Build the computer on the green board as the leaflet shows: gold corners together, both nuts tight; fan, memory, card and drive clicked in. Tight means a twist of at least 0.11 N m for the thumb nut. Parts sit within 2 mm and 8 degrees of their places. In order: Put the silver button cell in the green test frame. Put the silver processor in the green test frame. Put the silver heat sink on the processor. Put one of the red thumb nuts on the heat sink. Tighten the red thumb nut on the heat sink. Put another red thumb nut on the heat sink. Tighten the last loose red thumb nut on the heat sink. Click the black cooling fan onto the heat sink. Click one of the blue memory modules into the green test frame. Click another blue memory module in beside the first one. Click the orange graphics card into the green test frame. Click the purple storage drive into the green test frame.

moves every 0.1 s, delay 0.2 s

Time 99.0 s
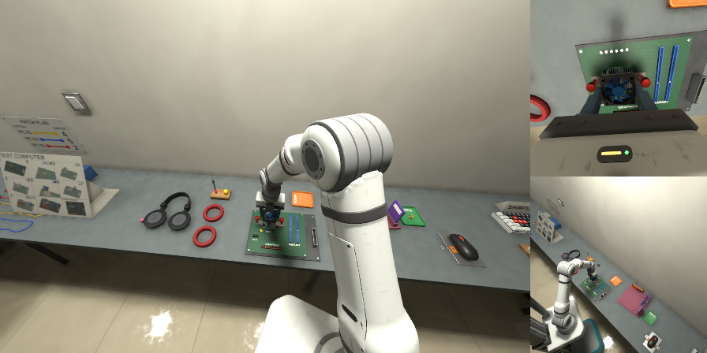C542 R505663363501600499599499489058e526536304 E524543

R500508499
R500510500
R500512500
R500514500
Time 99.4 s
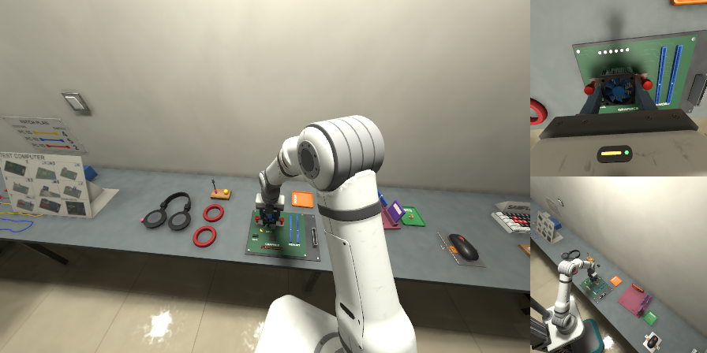C542 R505666363501600499599499489058e525537306 E524543

R500516500
R500517500
hold
hold
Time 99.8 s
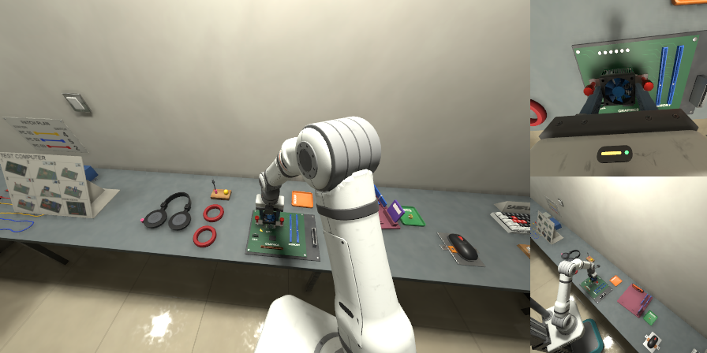C542 R504666363501600499599499489058e525537307 E524543

R500511500
R500507500
R500502500
R500498500
